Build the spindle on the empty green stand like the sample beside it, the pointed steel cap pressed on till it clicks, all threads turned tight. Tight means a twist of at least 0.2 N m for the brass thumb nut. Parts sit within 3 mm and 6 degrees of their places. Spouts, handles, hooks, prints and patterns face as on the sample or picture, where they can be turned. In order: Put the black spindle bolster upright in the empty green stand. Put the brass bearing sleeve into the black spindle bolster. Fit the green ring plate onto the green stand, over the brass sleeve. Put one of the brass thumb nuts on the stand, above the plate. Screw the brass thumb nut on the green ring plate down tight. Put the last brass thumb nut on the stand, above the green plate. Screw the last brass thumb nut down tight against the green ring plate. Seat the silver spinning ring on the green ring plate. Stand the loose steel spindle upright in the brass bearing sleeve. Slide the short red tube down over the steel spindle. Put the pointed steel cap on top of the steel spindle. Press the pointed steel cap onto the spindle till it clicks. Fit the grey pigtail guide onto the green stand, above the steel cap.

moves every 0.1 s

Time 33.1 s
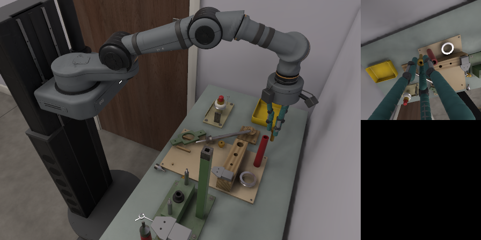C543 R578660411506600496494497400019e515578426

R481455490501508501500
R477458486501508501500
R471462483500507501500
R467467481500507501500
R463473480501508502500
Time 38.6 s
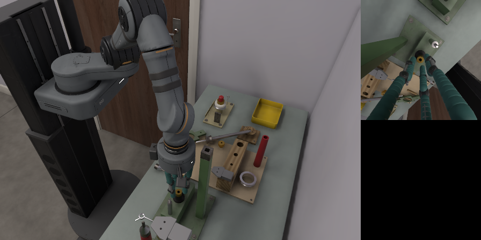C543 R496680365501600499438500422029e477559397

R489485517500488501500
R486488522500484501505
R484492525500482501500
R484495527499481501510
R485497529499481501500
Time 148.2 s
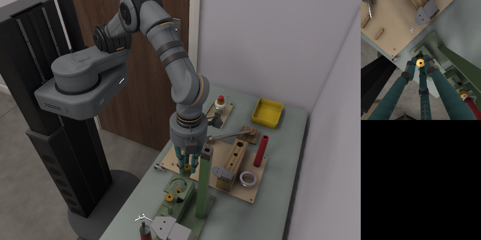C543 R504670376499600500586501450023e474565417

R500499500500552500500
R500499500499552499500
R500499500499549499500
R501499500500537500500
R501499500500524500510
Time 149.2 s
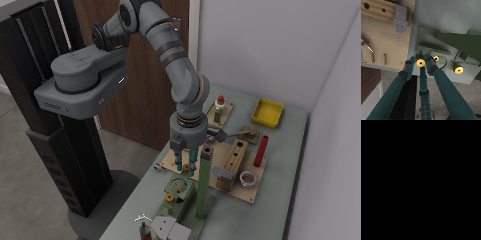C543 R504670376499600500557500418031e474566418

R500500500500449500500
R500500500500448501500
R500501500500448501500
R500500500501448500500
R500500500501449500500e499500500
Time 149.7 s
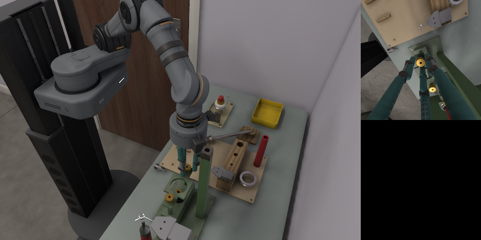C543 R504670376500600500600500502031e474564417

R500500500500448500500
R500500501500448501500
R500499500500449501500
R500500500500449501500
R500500500501448500500
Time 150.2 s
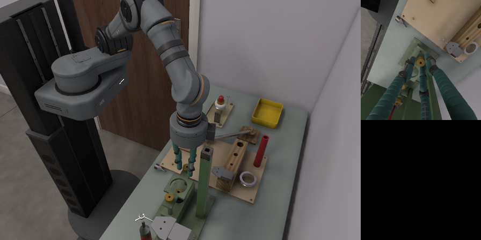C543 R504670376499600499554501584031e475563417

R500500500501448500500
R500500500500448501500e501501499
R500500500500448501500
R500500500500448500500
R500501499500449500500
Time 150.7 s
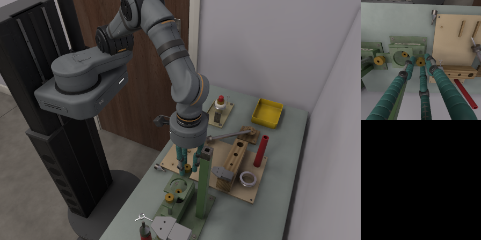C543 R504670376500600500459500591031e475562416

R500500500500448501500
R500500501500451501500
R500500500501463500500
R500500500501476500500e500501500
R500500499500488500500
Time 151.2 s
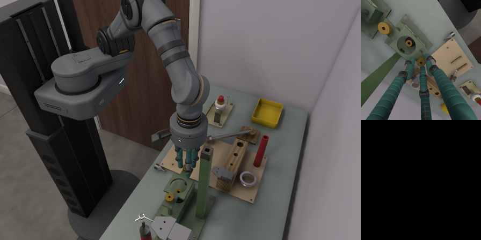C543 R504670376499600500410499544031e476561415

hold
hold
R500500500500503500483
R500500500500508500500
R500500501500525500500
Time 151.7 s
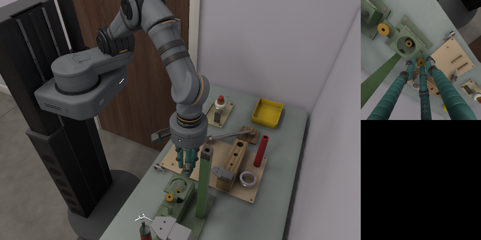C543 R503670376499600500415499553025e476561415

R500500501500542500500
R501500499500549500500
R501500499500551499500
R501500499499551499500
R501500499499551500500e497505504
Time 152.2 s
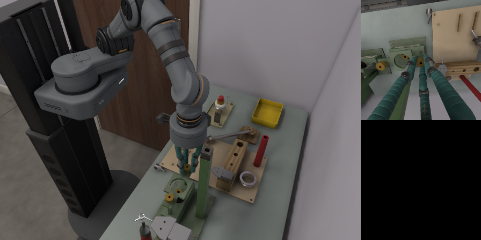C543 R503670376499600500492500600023e476562416

R501500499499551499500
R501500499499551499500
R501499499500551499500
R501500499499550499500
R501500499499550499500
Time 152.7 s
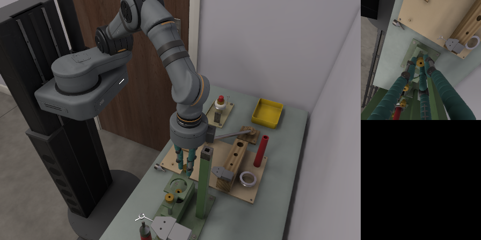C543 R504670376499600500577501564023e475563417

R500500499499551499500
R500499499499551499500e496504504
R500499499499551499500
R500499500499552499500
R500499500500552499500
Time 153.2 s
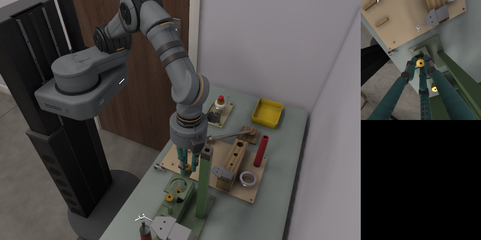C543 R504670376499600500597501474023e474565417

R500499500500553500500
R501500500500553500500e498505503
R501500500499552500500
R501500500499551499500
R501500499500541500500
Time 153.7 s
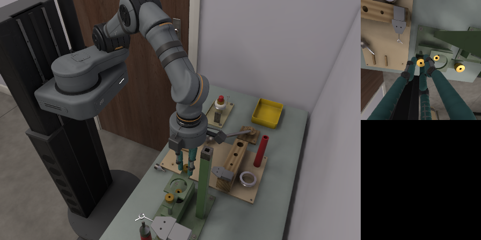C543 R504670376500600500537500407024e473566418

R500500500500526500500
R500500500500512500500
R500500501500505500500
hold
hold
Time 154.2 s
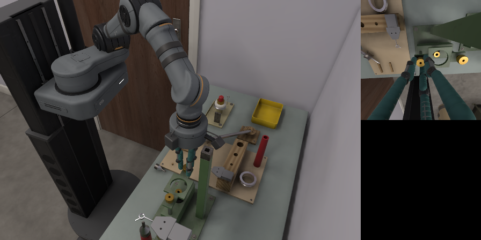C543 R503670376499600500523500403023e474566418

R501500500500508500500
R501500500500513500500
R501500501500511500500
hold
R501500500
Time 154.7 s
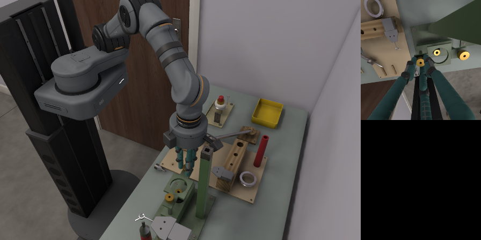C543 R503670376499600500512500401023e474566418

hold
R501500500499501500510
hold
hold
hold
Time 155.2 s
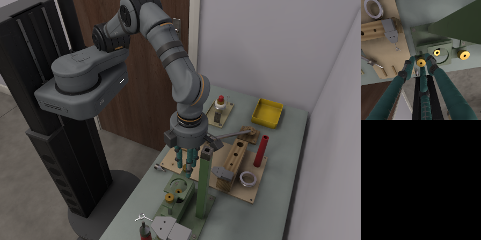C543 R504670376499600499510500401033e474566418

hold
hold
hold
R500495500
R500489500
R500483500
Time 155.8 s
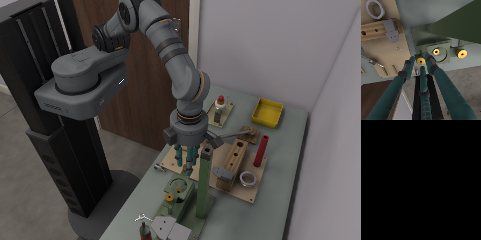C543 R504667376499600499510499401033e473565419

R502479500501499500500
R509480501501497500500
R517484501500494500500
R527494501500490500500
R536504502500487500497
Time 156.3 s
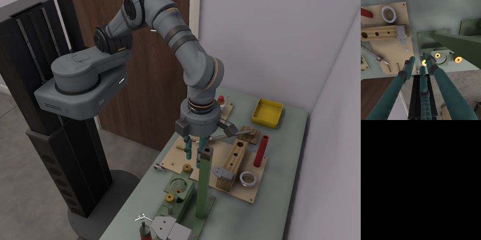C543 R513659377499600500522500402033e477562420

R543516503500485500500
R545523503500483499496e530526492
R545527502500483499500e530529492
R544529502500483499500e531530491
R544531502500483499500e531532491
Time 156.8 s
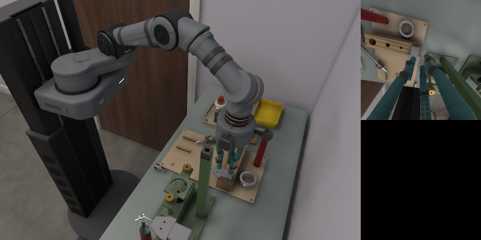C543 R537673379498600500551501414029e494576415

R542533502500483498497
R538534502500483498500
R534533502500484498500
R527530501500487498500
R520525501500490498500
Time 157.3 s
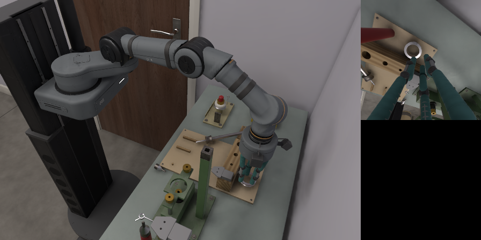C543 R554690380499600501573502432026e508594410

R511514500500494498500
hold
hold
R500500500
hold
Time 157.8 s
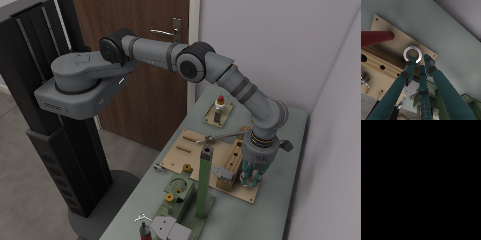C543 R556692380500600501576500435026e509597409

R500505500
R500509500
R500513500499500501500
R501515500
R501513500
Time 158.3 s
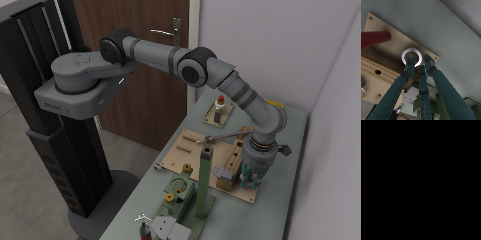C543 R556698380499600500576501435026e510601409

R500510499
R500505500
hold
hold
hold
R500500500500500500482
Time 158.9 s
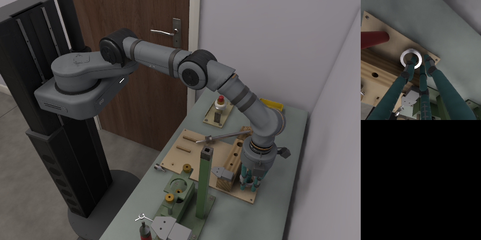C543 R556700380499600500576500435026e511602409

hold
hold
hold
hold
hold
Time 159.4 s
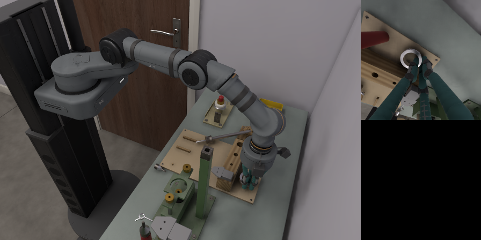C543 R556700380499600500576501435011e511602409

R500500500500500500494
R500497500500500500494
R499494500
R499486500500502500500
R498478500500505500500
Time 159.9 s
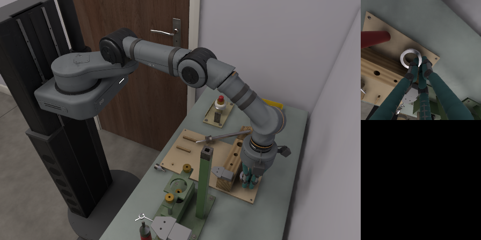C543 R556697380499600500575500434010e510600409

R495469500500508500500
R491463501500511500500
R485458501501514500500e487472506
R480456501501517501500
R474458500501518501500
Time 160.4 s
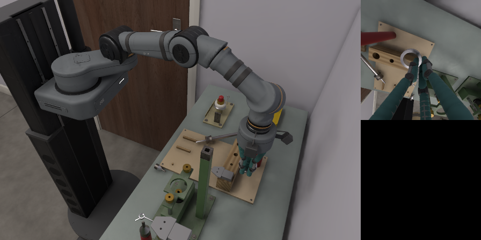C543 R550677380500600500558500418010e504585413

R469462500500518501500
R464466500500519501500
R461468499501519501500
R458472497501518502500
R456477494501518502500
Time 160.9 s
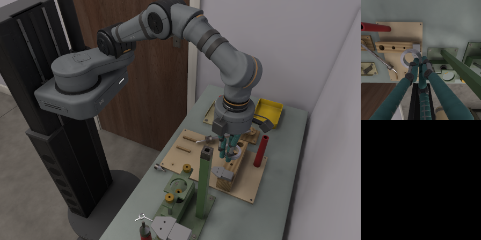C543 R531658379500600500526500404010e489568418

R454481493501519501500
R453484491500519501500
R453490488500518501500
R454497485501518501500
R457506482501519501500
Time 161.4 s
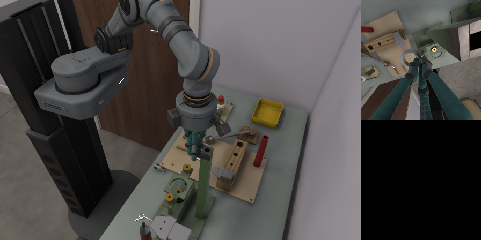C543 R506652373500600500492500400010e473559419

R462513480500518501500e484506487
R470522481500517501500e488512486
R478528484500516500500e492514485
R487529488500514500500e495515489
R493524492499511500500
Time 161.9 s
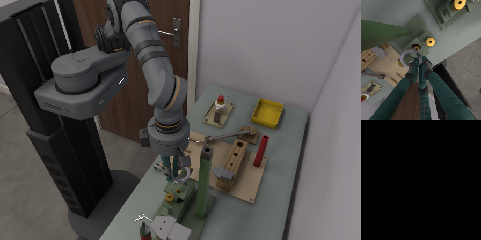C543 R491664364500600502461502408010e467565411

R497513496499506500500
R499504499
hold
hold
hold
R500502500
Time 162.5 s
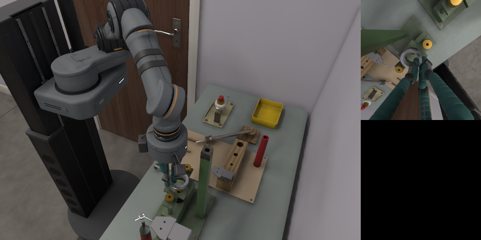C543 R490667363500600501456501410010e467567410

R500504500
R500505500
R500506500
R500506500
R500506500
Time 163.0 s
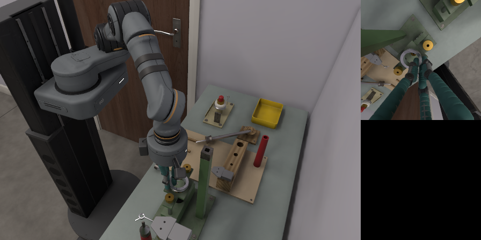C543 R491671363500600501456501410010e467569409

R500505500
R500505500
hold
hold
hold
R499500500500500500510
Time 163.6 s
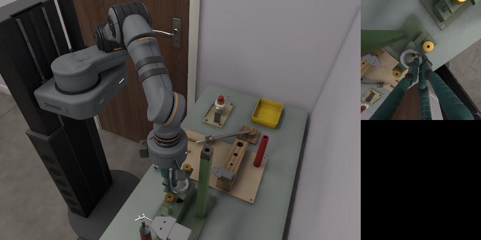C543 R491672363500600501456501410010e467570409

hold
hold
hold
hold
hold
R500495500
